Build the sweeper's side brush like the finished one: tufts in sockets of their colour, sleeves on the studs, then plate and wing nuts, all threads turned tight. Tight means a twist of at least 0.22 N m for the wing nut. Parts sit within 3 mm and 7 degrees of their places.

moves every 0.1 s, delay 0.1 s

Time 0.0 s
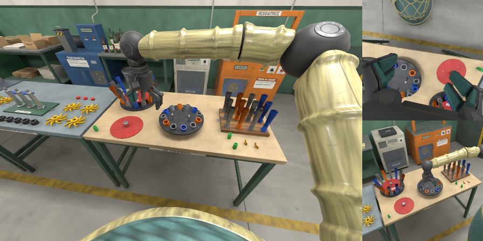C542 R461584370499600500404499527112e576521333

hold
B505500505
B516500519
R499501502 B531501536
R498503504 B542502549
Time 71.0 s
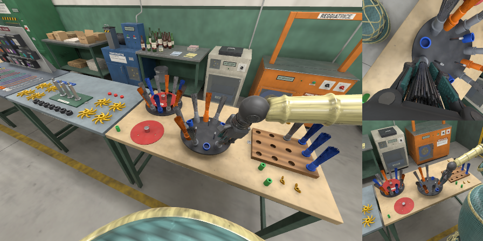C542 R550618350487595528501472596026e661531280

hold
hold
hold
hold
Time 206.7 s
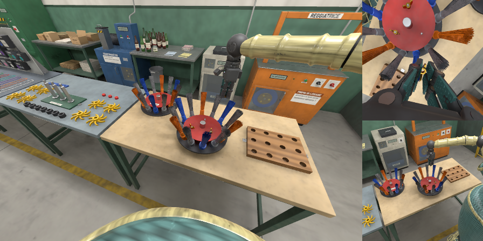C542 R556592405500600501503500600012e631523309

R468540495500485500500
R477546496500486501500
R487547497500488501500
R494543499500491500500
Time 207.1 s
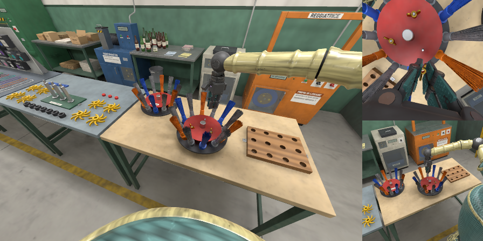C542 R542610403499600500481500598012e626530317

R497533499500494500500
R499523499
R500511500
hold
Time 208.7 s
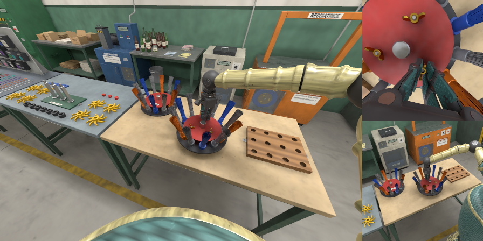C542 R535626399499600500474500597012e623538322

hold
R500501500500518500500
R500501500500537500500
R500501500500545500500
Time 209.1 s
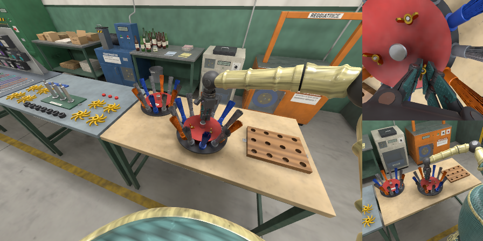C542 R535626399499600500492500600012e623537322

R500501499500545500500
R500501499500544500500
R500501499500541500510
R500501499500526500508
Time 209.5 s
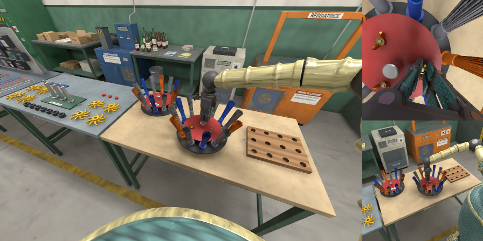C542 R535626399499600500556500583012e621532321

hold
hold
R500497500500499500500
R500488500500494500500
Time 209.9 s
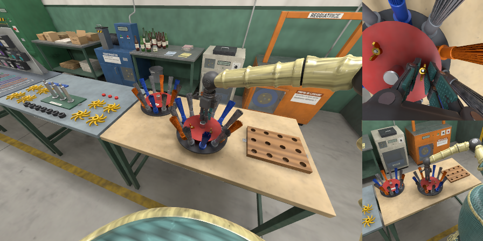C542 R535627399499600500567500574020e619530321

R497480500500487500480
R484484497500485500500
R473494494500487500500
R478503495500492499500
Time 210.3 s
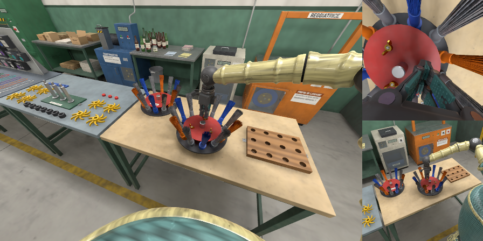C542 R530621398499600500554501584000e619529321

R493508498
R501508500
R501506500
hold
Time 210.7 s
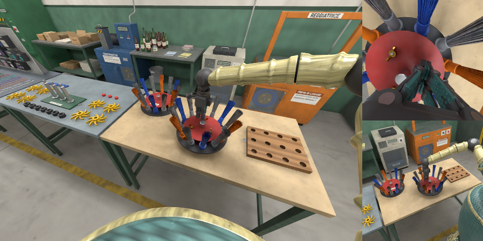C542 R527623397500600500550500587000e615529323

hold
hold
hold
R500500500
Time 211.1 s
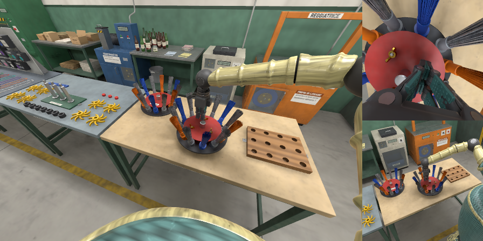C542 R527624397500600500550500587000e616530323

R499500502
R496500515
R495500527
R507501525
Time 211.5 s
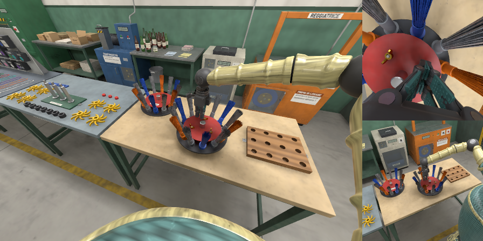C542 R526624401500600500550500587000e614531325

R525500515
R539499497
R542500483
R534500473
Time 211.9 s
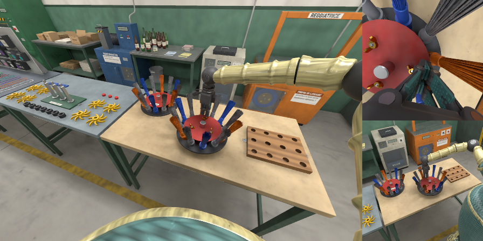C542 R537624405500600500550500587000e617533323

R519500468
R499499470
R482500478
R467500493
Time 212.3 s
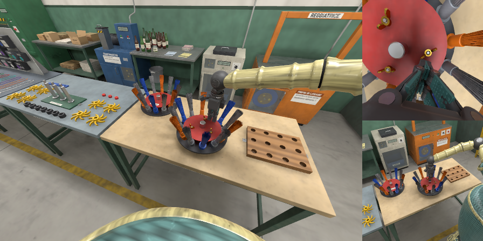C542 R543624393499600501550500587000e628530315

R459500508
R461500522
R470500531
R488500531
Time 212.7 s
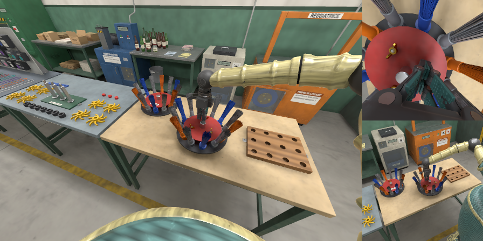C542 R527624397500600500550500587000e618529322

R507500527
R525500515
R537501501
R541500485
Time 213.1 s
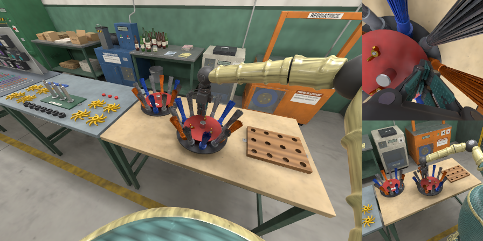C542 R532624406500600500550501587000e614533325

R538500474
R521500468
R503499469
R483500478
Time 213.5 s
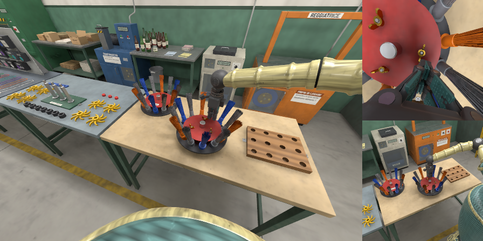C542 R544624396499600501550500587000e627531316

R469500490
R460500506
R459500520
R469500529
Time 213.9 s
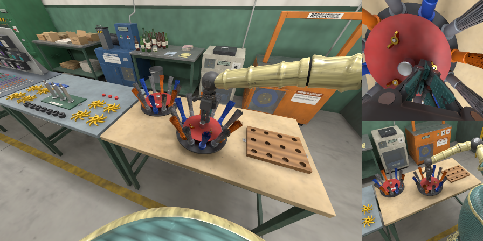C542 R531624394500600500550500587000e622529319

R484500532
R505500528
R523500519
R536501503
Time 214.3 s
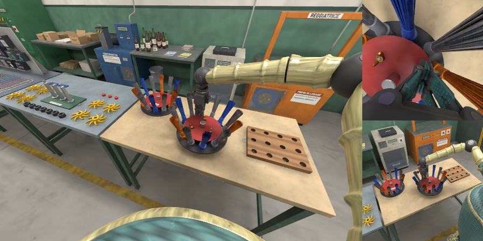C542 R528624406500600500550500587000e612532326

R541500487
R537500475
R525500467
R505499469
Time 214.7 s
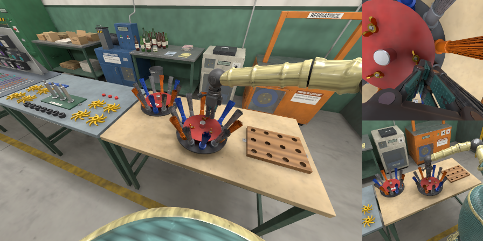C542 R543625400499600500550500587000e624532319

R487500475
R470500489
R461500503
R460500519
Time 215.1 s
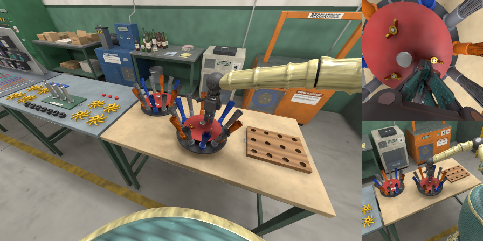C542 R537625392500600500550500587000e626529317

R465500529
R482500532
R501500529
R521500519
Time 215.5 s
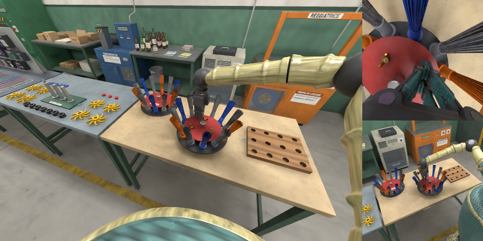C542 R526625403500600499550500587000e613531326

R535501506
R541500490
R539500477
R523500470
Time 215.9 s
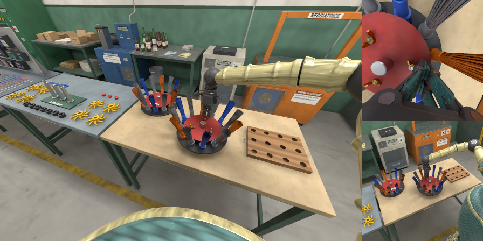C542 R540625403499600500550500587000e619533322

R506499471
R498500482
R498500493
hold
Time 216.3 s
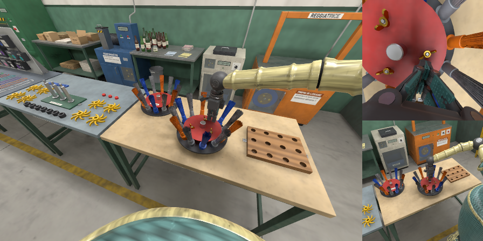C542 R543625394500600501550499587000e628530316

hold
hold
hold
R500494500500478500500
R500489500500456500510
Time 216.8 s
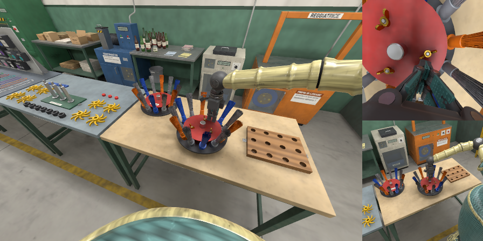C542 R543625394500600500550500587000e628530316

R496491502500449500509
R492497504500449500515
R490500506500449500500
R490501505500449500514
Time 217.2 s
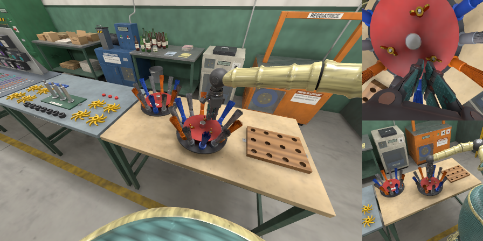C542 R542622395499600500481499598008e629535316

R491500505500449500500
R491500505500448500509
R490501505500448500500
R490501505500449499500
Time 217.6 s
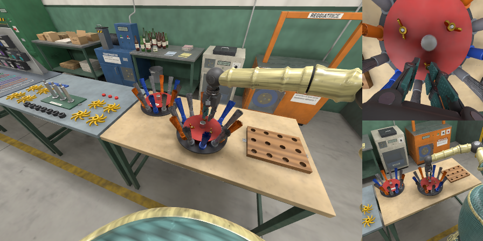C542 R538622397499600500417499556030e628541320

R493504504500461500500
R496510502500481500500e500513504
R499514500500495500500
R500511500
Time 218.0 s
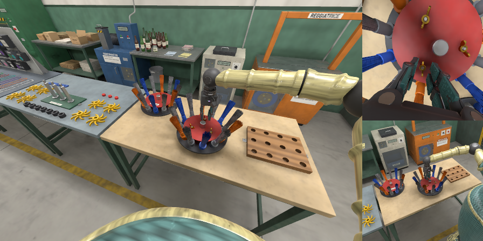C542 R535624399499600500400499504030e627546322

R500505500500500500470
hold
hold
hold
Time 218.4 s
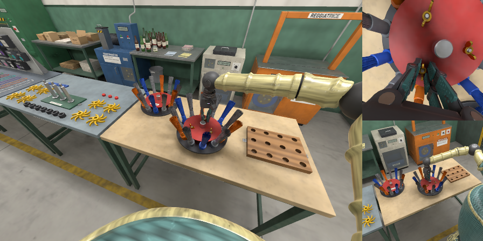C542 R535627399499600500400499504013e627548323

hold
hold
R500500500500511500500
R500500500500529500500
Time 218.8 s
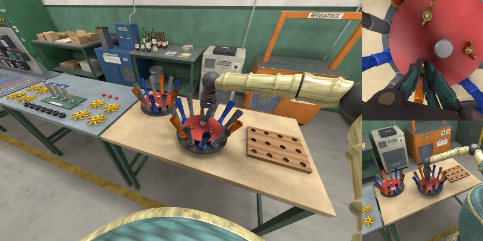C542 R535627399499600500400499506012e627548323

R500500500500541500500
R500500500500544500500
R500500500500545500500
R500500500500545500500
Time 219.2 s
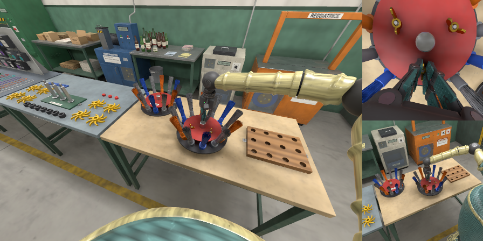C542 R535627399499600500421499561012e626544323

R500500500500545499500
R500500500500545499500
R500500500500543500500
R500500500500537500500
